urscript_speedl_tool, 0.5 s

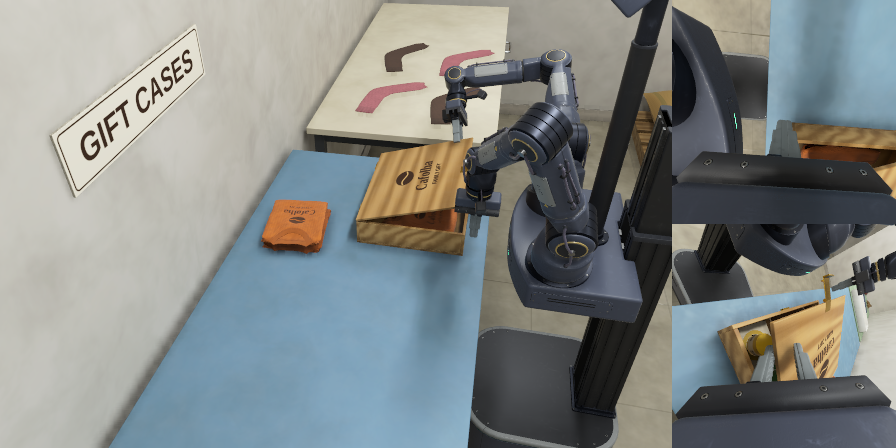R 348 949 1642, -4 59 -81, -38 -76 -53, 27. L 321 978 1213, 0 100 1, -97 -1 25, 0. Base. Camera 1113, -3 61 79, 100 5 0

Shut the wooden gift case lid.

speedl(in_tool([0.000, -0.057, 0.042, 0.12, -0.16, -0.21]), a=5) # right
rq_move(193) # right
speedl(in_tool([0.000, 0.000, 0.000, 0.00, 0.00, 0.00]), a=5) # left
rq_move(255) # left
set_base([0.000, 0.000, 0.000])
